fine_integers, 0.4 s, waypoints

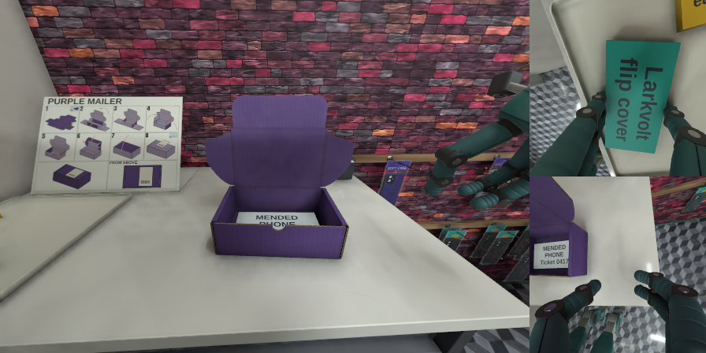R 432 -242 140, 32 22 -92, 8 -98 -20, 46, tips 0 -32 145, 12 31 146, -12 31 147. L 327 537 28, -10 1 -100, 98 -19 -10, 79, tips 0 73 146, 12 -24 158, -12 -24 158. Base. Camera 201 6 250, 92 6 -39, 7 -100 0
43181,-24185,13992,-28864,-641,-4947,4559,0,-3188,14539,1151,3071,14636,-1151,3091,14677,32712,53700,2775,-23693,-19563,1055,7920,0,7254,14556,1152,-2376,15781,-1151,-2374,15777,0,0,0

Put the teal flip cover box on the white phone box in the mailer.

43173,-24199,14046,-28867,-642,-4951,4613,0,-3230,14502,1151,3106,14643,-1151,3127,14614,32614,53465,5029,-23556,-19694,1060,6518,0,5992,14929,1152,-1778,15739,-1151,-1896,15824,-15,11,3
